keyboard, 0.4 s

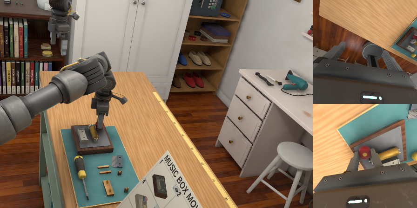R -77 837 1177, 0 100 0, 16 0 -99, 35. L -321 631 1412, 0 100 0, 59 0 -81, 110. Base. Camera 910, 10 51 86, 98 -20 0

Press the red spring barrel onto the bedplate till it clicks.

R> f14 x35
